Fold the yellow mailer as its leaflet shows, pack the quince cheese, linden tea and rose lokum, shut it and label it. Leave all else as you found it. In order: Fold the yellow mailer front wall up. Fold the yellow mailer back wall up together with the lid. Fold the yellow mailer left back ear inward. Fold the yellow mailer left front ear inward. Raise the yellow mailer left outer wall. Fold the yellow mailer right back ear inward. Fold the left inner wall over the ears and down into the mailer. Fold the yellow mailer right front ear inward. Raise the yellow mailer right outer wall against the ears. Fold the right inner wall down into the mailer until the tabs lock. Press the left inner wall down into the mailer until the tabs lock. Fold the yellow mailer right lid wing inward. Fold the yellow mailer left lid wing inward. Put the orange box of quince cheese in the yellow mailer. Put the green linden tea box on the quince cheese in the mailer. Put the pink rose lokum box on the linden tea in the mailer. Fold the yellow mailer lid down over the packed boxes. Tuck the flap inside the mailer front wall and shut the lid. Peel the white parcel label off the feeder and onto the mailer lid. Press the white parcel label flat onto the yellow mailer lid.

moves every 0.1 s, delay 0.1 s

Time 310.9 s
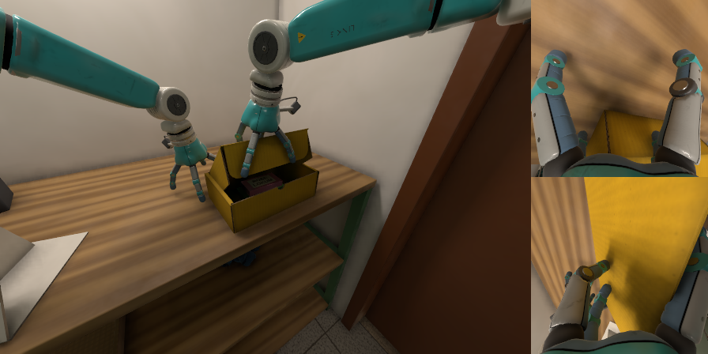C531 R494544348483595526480522405106t500474628i592500611m500594610r474500626e563479295 L455568357514598517475487596126t500585616i584500616m500415616r416500616e417485290 E498529

R502501495499500500500t500518494r507500499
R501500496500500500500t500521492
R501500496500500500500t500521492r505500500
R501499496501501501500t500521491r503501500e503497501
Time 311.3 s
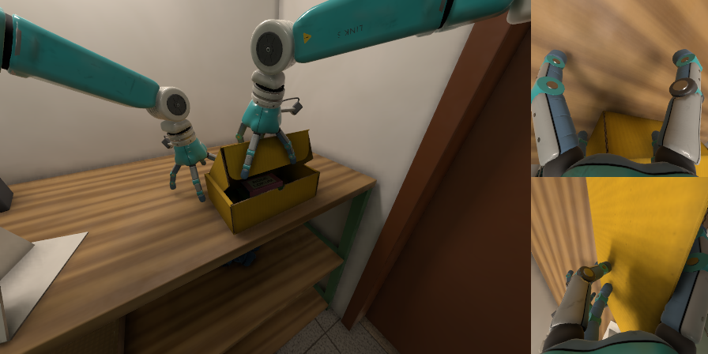C531 R495544347481594528479524405102t500478627i592500611m500593611r477500626e566479295 L455568357514598517475487596126t500585616i584500616m500415616r416500616e417485290 E498529

R501499496501501501500e505497500
R501498497501500501500t500503497r502500500e504497500
R501498497501500501500t500499498e504499500
R501499497501500501500t500495498
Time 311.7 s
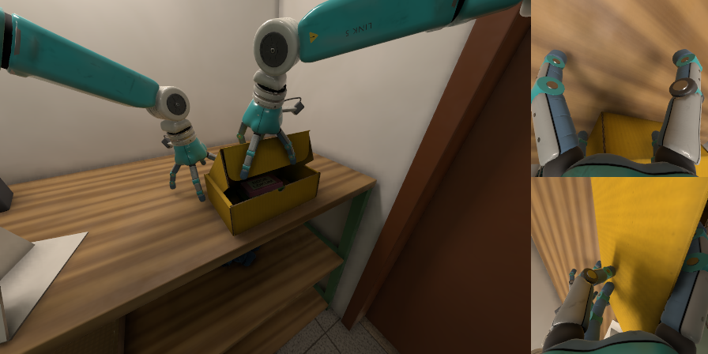C531 R495543347479593532478527406095t500485625i592500611m500593611r480500626e568477295 L455568357514598517475487596126t500585616i584500616m500415616r416500616e417485290 E498529

R501499498502500502500t500497498
R501500498503500502500t500501497
R501501498t500504499r502500500
R501500498501500501500t500504500r504500499
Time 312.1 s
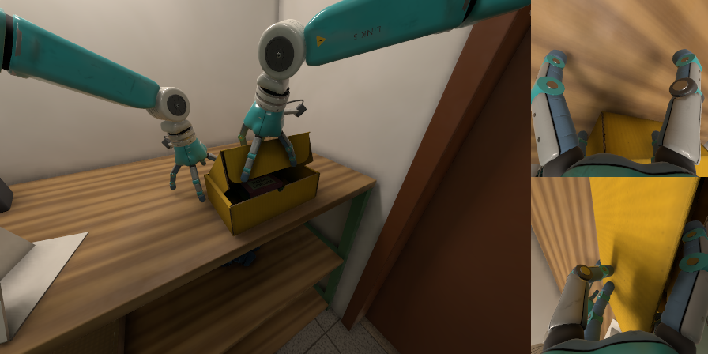C531 R495544346477591534477529407099t500481622i592500611m500593611r480500626e570477295 L455568357514598517475487596126t500585616i584500616m500415616r416500616e417485290 E498529

Rt500504501r505500499
Rt500507500r506500499
Rt500510498
Rt500512496
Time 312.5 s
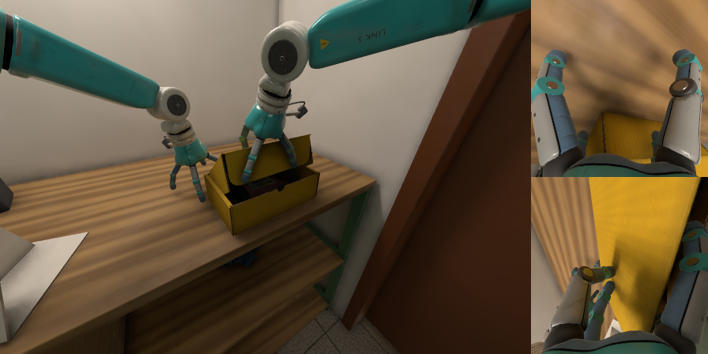C531 R495544346476591535477530407095t500484623i592500611m500593611r482500626e571478295 L455568357514598517475487596126t500585616i584500616m500415616r416500616e417485290 E498529

Rt500511494r505500498
hold
hold
R500501494501501500500t500493502
